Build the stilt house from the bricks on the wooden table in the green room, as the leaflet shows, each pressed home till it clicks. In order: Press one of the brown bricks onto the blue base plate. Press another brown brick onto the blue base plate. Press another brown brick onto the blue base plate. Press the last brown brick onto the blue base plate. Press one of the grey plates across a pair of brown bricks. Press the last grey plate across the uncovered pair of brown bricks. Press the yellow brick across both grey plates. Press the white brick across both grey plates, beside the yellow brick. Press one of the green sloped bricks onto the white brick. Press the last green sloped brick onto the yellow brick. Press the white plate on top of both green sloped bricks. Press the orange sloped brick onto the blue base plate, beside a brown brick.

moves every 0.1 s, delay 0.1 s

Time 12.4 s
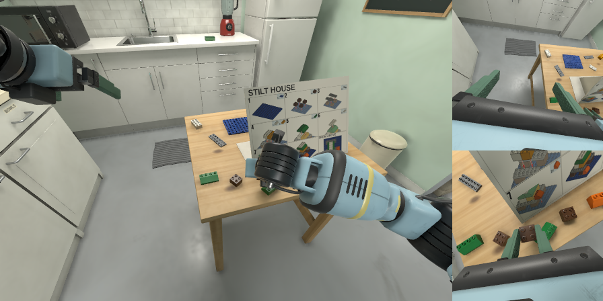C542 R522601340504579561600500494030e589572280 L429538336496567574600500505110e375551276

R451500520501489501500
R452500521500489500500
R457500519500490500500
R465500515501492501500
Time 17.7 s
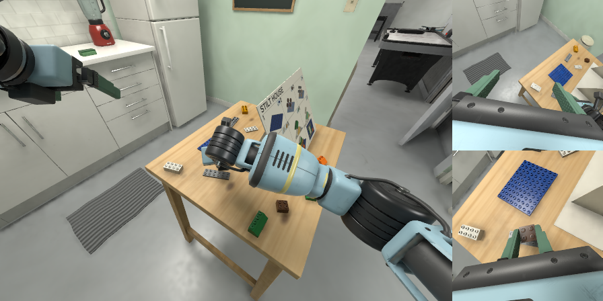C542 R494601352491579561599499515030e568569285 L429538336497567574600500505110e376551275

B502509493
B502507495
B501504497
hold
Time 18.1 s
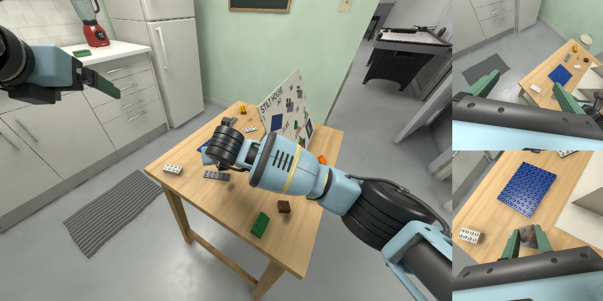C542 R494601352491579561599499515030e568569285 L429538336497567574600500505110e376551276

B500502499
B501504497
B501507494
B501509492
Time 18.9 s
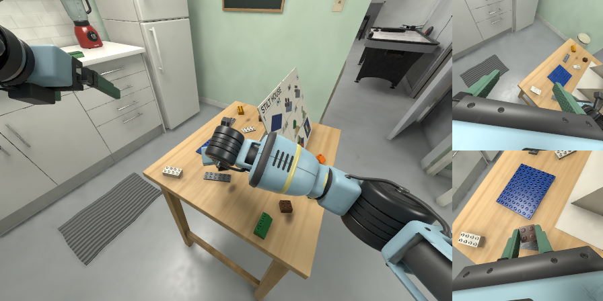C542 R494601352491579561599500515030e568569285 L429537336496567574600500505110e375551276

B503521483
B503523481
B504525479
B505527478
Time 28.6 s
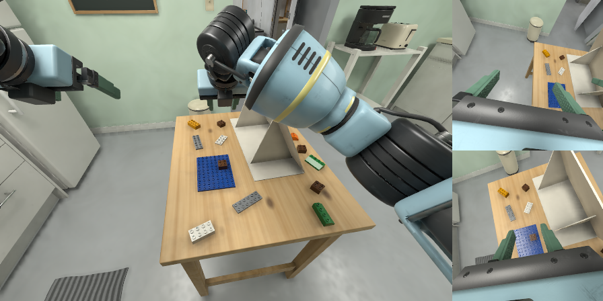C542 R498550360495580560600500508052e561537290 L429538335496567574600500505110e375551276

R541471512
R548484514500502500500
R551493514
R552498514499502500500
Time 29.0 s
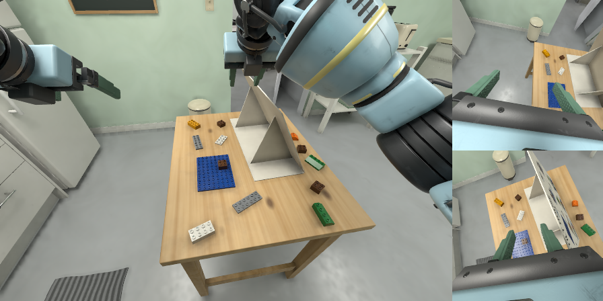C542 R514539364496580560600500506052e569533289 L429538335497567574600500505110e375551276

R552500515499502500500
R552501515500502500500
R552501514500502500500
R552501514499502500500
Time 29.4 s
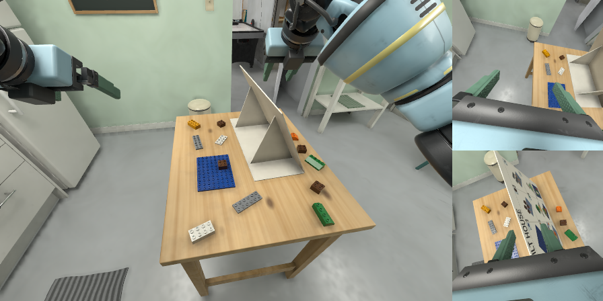C542 R537539370498580559600500503052e581534287 L429538335497567574600500505110e375551276

R551501514499502500500
R551504514500502500500
R550510514500502500500
R545521512500502500500
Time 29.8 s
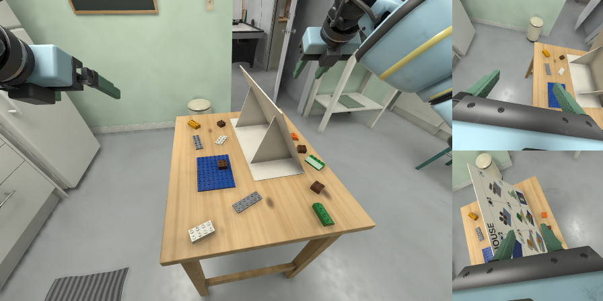C542 R559539377500581559600501500052e590534284 L429538335497567574600500505110e375551276

R538532510500502500500
R527543507500502499500
R516550504500502499500
R506553501500502500500
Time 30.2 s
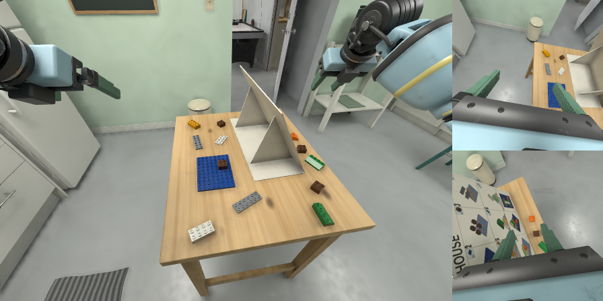C542 R577555381502581558600500497052e598544281 L429538335496567574600500505110e375551276

R502554500499502500500
R501554499499502500500
R501553499500502500500
R500554499500502500500
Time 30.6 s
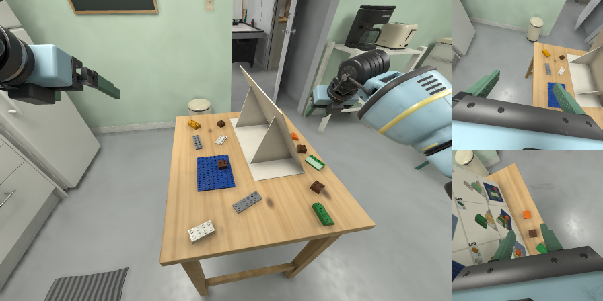C542 R578579382503582557600500494052e600556279 L429538335496567574600500505110e375551276

R500553499500502500500
R500547499500502500500
R500539499
R500522500
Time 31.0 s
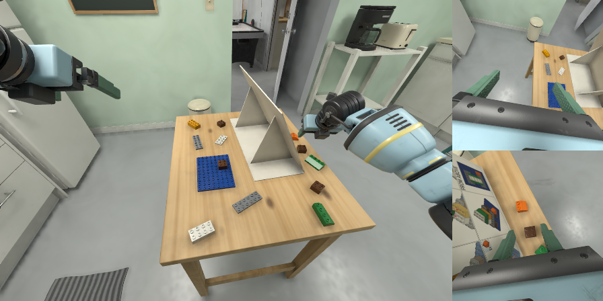C542 R578601381505582557600501491052e600566277 L429538335496567574600500505110e375551276

R500507500
hold
R500500500499500500500
R500500500
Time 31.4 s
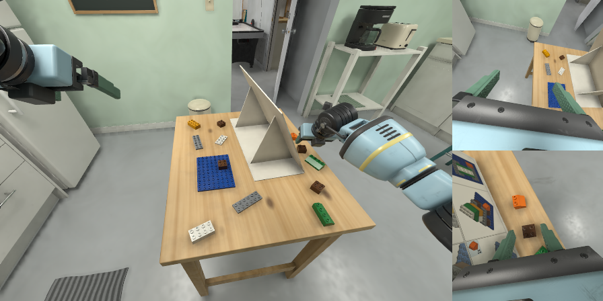C542 R578604382505582557600500491052e599566277 L429538335496567574600500505110e375551276

hold
hold
hold
R500511503501503499500
R500521506501504499500
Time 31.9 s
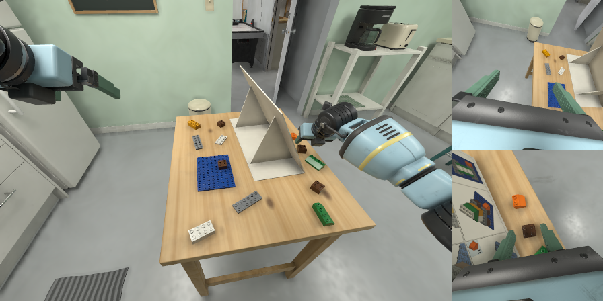C542 R578604382505582557600500490052e598567277 L429538335496567574600500505110e375551276

R499522505500503500500
R500515502
R501508500
hold
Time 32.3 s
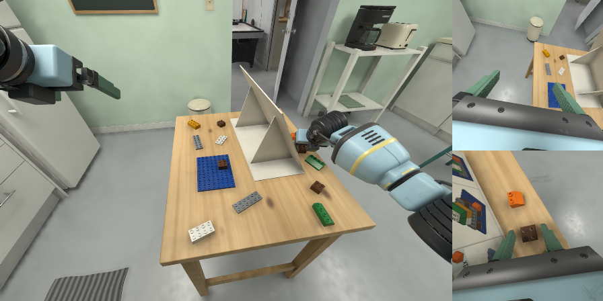C542 R578613383508582557599500487052e596569278 L429538335496567574600500505110e375551276

R500500500
R500500500500500499469
hold
R500500500500500500500
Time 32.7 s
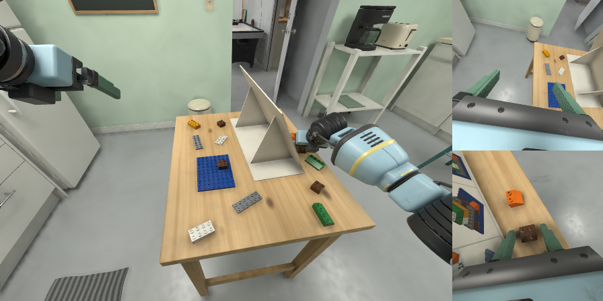C542 R578613384508582557599499487038e595569278 L429538335496567574600500505110e375551276

hold
hold
hold
R503484501
R508468503500499500500
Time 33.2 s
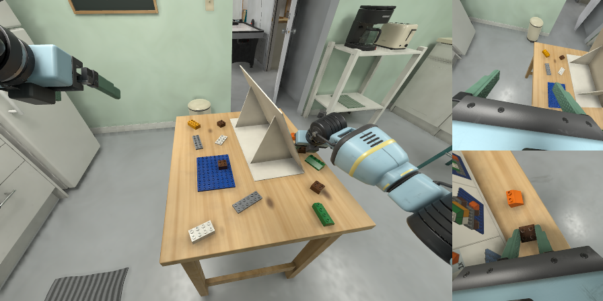C542 R578612383508582557599500487030e596568278 L429538335496567574600500505110e375551276

R520461507
R531463511500498501500
R534462512500498501500
R531459511500498500500
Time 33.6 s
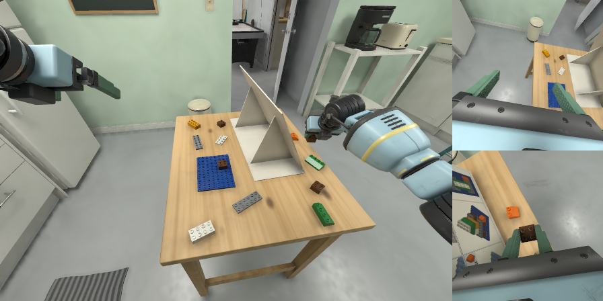C542 R588596387506582557599500489030e597558280 L429538335496567574600500505110e375551276

R523454508
R514449505500499500500
R507446503500498500500
R502445502500498500500
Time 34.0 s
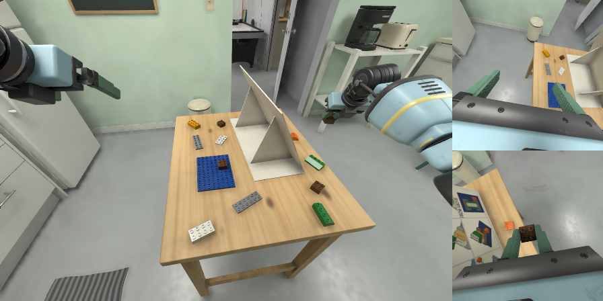C542 R597578390505582557600500491030e595548282 L429538335496567574600500505110e375551276

R498447499500499500500
R494447495500499500500
R488451487500498500500
R481458478500498500500
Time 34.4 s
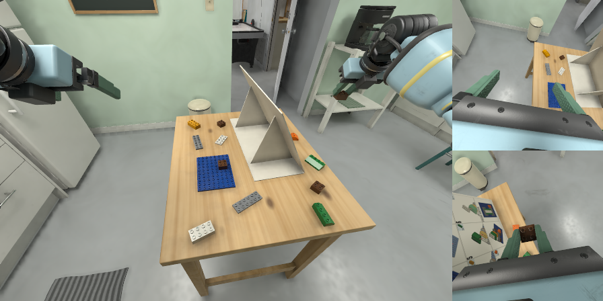C542 R597554389504582558600500493030e590533284 L429538335496567574600500505110e375551276

R477472472
R474483469500499500500e524512490
R470492465499498500500
R467497461
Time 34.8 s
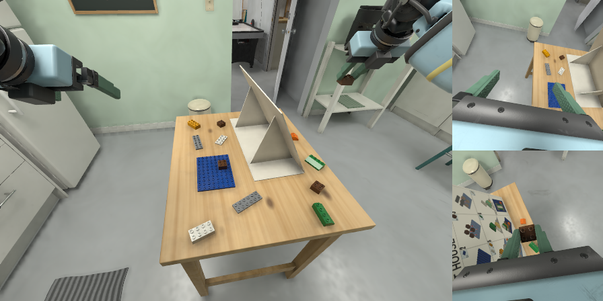C542 R585540375503581558600499495030e602535278 L429537335496567574600500505110e375551276

R465499458500499500500
R464501458500498500500
R464501458
R463501459499498501500
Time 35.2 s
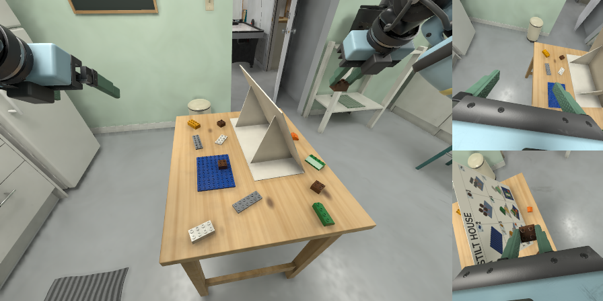C542 R570539357502581559600499498030e608539275 L429537335497567574600500505110e375551276

R463500459e505494496
R463500459499499500500e508483493
R460500462499498500500e501477497
R456501467499498501500e491480504
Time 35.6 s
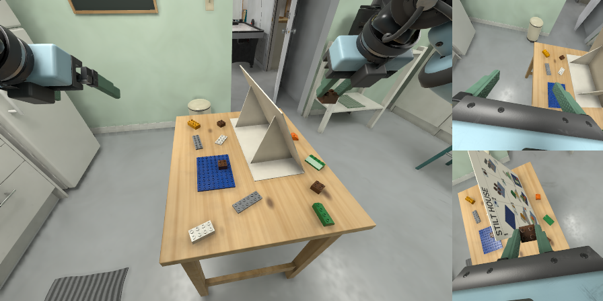C542 R556539341501581558600499500030e610536273 L429537335496567574600500505110e375551276

R451500477500498501500e482477508
R447501489e471479514
R446501502500498500500
R448501513
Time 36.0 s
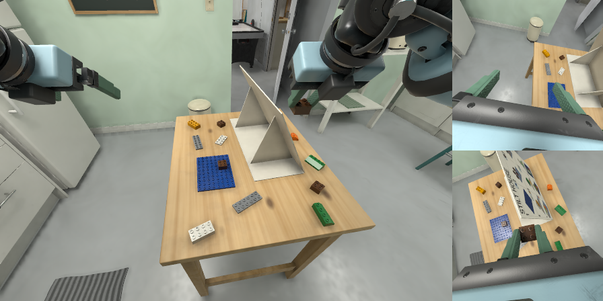C542 R532539331499581558600500503030e598526279 L429537335496567574600500505110e375551276

R449500521500498500500
R450500524
R451500525500498501500
R452500526
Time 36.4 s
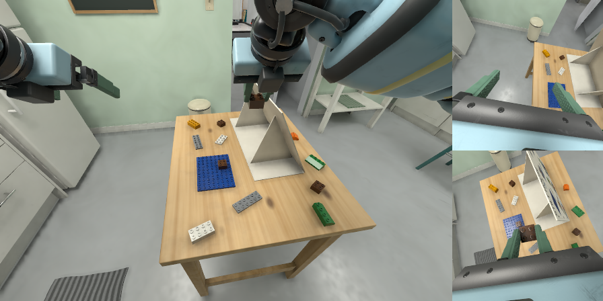C542 R510539340498582557600499505030e577523286 L429537335496567574600500505110e375551276

R452504526501498500500
R453510525501498500500
R458520522501498500500
R465533519
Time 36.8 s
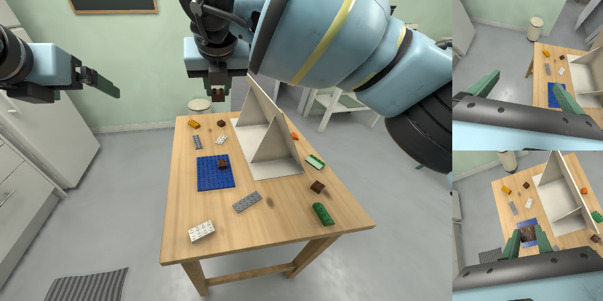C542 R489542351496582557600499508030e555523287 L429537335496567574600500505110e375551276

R476543514501498501500
R487551508
R495554504501498500500
R498555501500498500500
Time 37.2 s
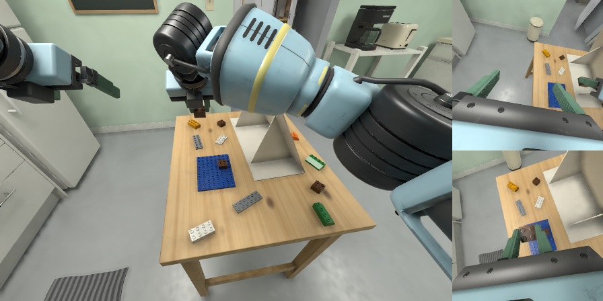C542 R480562356494582558599500510030e550534289 L429537335496567574600500505110e375551276

R500555500500498500500
R500555499
R500555499500498500500
R500554500
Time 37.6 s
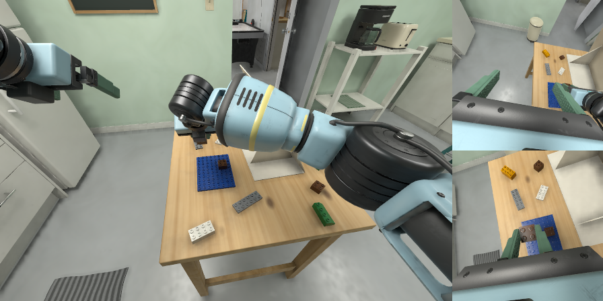C542 R479586356493582558599500513030e552548289 L429537335496567574600500505110e375551276

R501550500500499500500
R500544499500499500500
R500530500
R500513500
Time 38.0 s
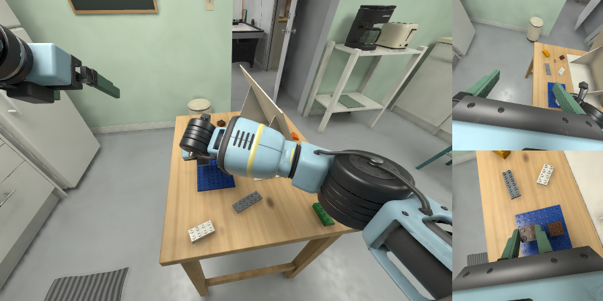C542 R479607356492582557599500514030e552558288 L429537335496567574600500505110e375551276

hold
hold
hold
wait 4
R500503500500499500500
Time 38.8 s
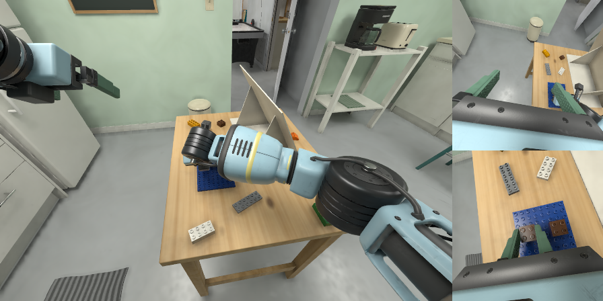C542 R479608356492582557599500515030e552558288 L429537335496567574600500505110e375551276

R500506499
R500507499
R499505500
R499504500
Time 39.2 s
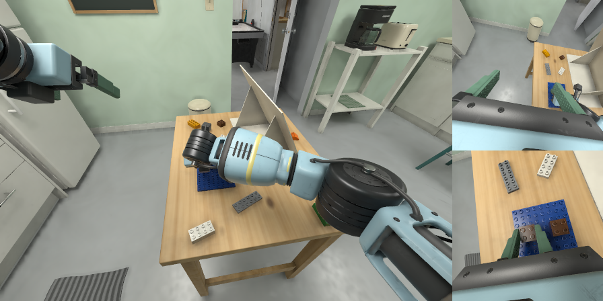C542 R479610356491582557599500515030e552559288 L429537335496567574600500505110e375551276

R500504500
R500507500
R500510500
R500513500
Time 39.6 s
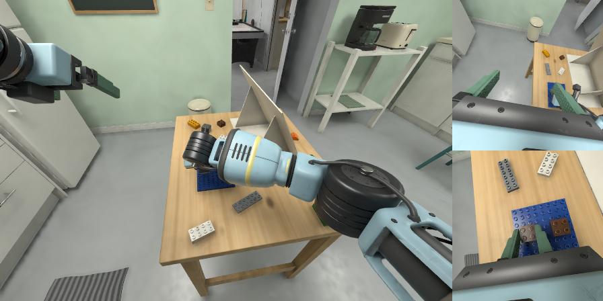C542 R479611357491581558599500515030e551560288 L429537335496567574600500505110e375551276

R500514500
R501515500
R501516500
hold
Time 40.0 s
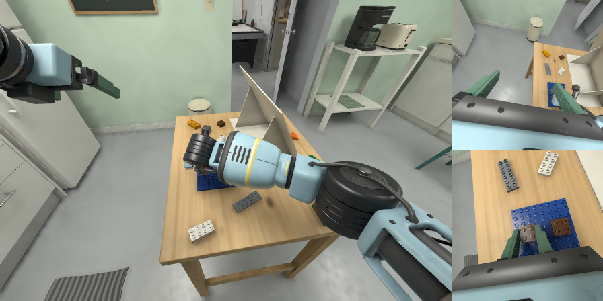C542 R479612357491581559599500515030e551561288 L429537335496567574600500505110e375551277

hold
hold
R500509499
R500503500498500499512
R500501500
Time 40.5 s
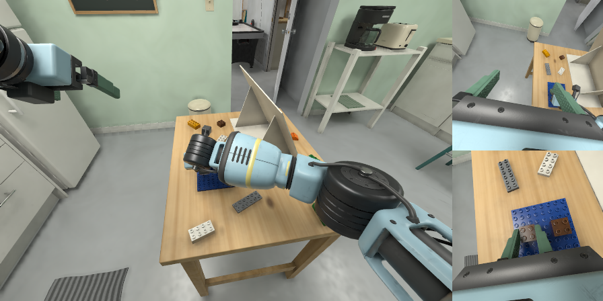C542 R479612357491580559599500515030e552560288 L429537335496567574600500505110e375551276

hold
R500499499499500500500
hold
hold
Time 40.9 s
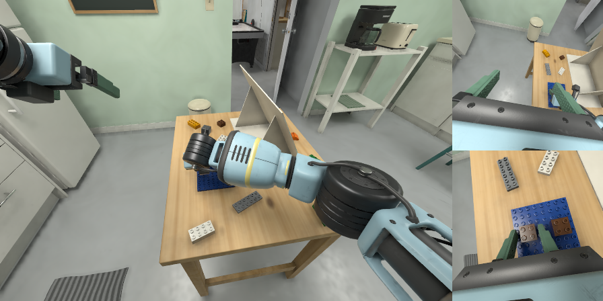C542 R479612356491581557599500515042e551560288 L429537335496567574600500505110e375551276

hold
R502484499500499500500
R505469496500498500500
R516468486500496500500
R528476475500494500510
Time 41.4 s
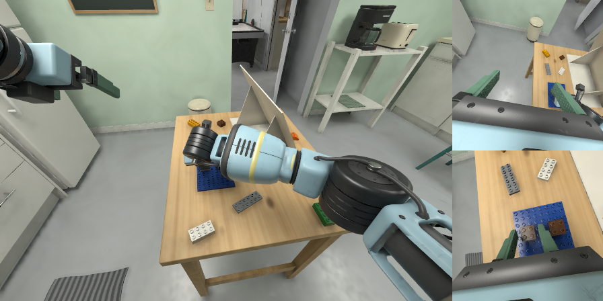C542 R481603355490581557598499518042e558555289 L429537335497567574600500505110e375551276

R536485469499494500500e555490498
R538493466499494500500
R539498465499493500500
R539501465499493500500
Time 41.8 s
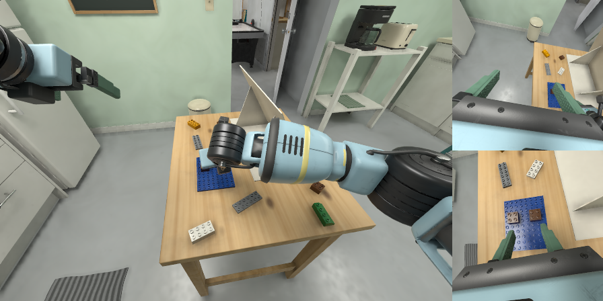C542 R496598341485581556596500527052e582553287 L429537335497567574600500505110e375551276

R541501467500494500500
R543501470500494500500e552498478
R546501476499493500500e551496474
R549501482499493500500e550496469
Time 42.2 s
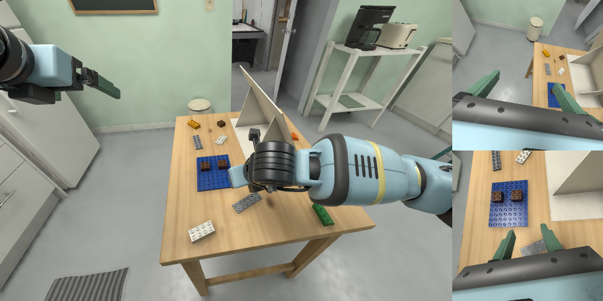C542 R512598328480581555594500535052e599553280 L429537335497567574600500505110e375551276

R551501490499493500500e548495465
R552501498499493500500e543495463
R551501505499494500500e537494464
R551501510499494500500e531493466
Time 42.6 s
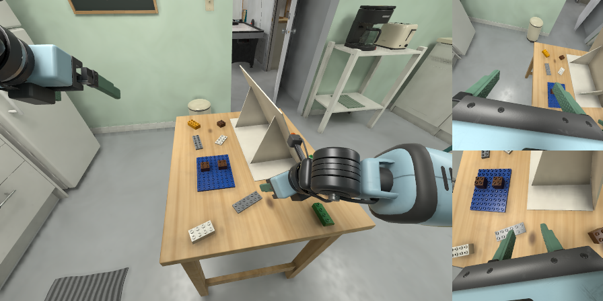C542 R537598324474582551589500546052e623551261 L429538336497567574600500505110e375551276

R551501514500493500500
R550501515500493500500
R549502514500494500500
R548505513500494500500
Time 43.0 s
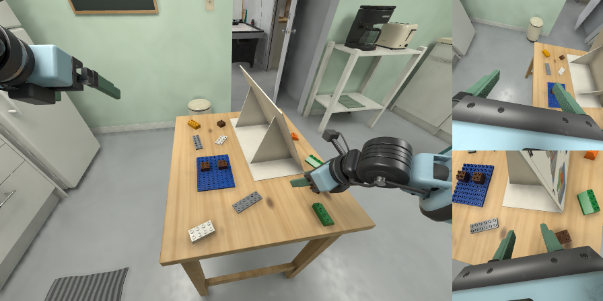C542 R559599330469582548584500554052e633549249 L429538335497567574600500505110e375551276

R539512511500494500500
R528517508500495500500
R514512504
hold
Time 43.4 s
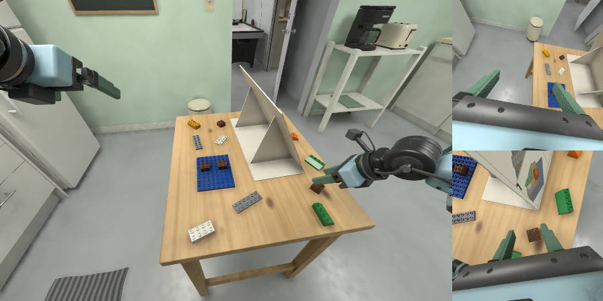C542 R573603334465582546580500560052e635551244 L429538335496567574600500505110e375551276

hold
hold
hold
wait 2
R499512500500497500500e499500502
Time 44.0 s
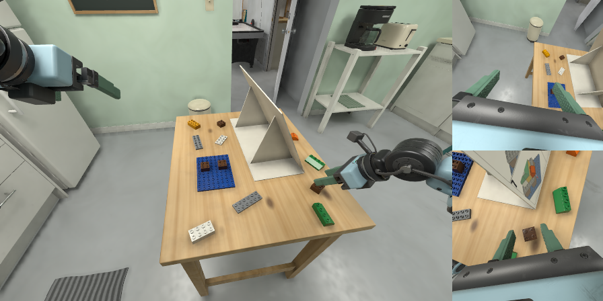C542 R574604334465582546580500560052e635551244 L429538335496567574600500505110e375551276

R499524499500495500500
R500524500
R500518500500499500500
R500509500
